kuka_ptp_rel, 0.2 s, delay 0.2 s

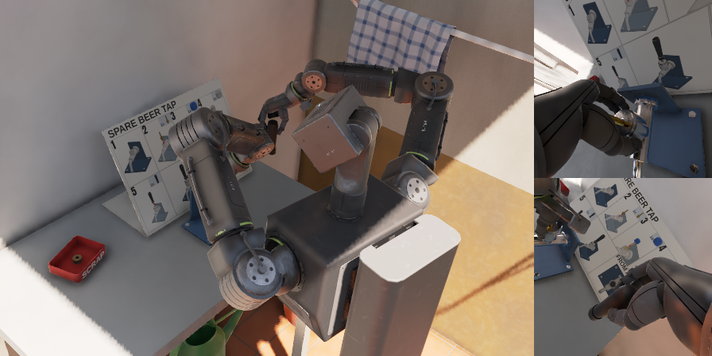R joints -49 121 55 104 108 -49 1, 534 -236 220, 0 0 -100, 79 61 0, 20, tips 13 22 104, 21 56 105, 4 55 105, -9 36 47, -19 35 43. L joints 121 -9 -128 88 99 -80 137, 504 -25 116, 0 0 -100, -63 -78 0, 41, tips 13 -12 105, 20 -66 105, 6 -66 105, -8 -34 55, -18 -33 49. Torso joints 695. Base. Camera -521 727 1130, 59 -54 -60, -63 -77 6

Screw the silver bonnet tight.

R: PTP_REL {A1 -0.01, A2 -0.13, A3 0.00, A4 0.00, A5 0.04, A6 -0.01, A7 -0.13}
R: GRIP(5.3)
L: PTP_REL {A1 0.06, A2 -0.25, A3 -0.08, A4 -0.23, A5 0.22, A6 0.01, A7 -0.11}
L: GRIP(40.6)
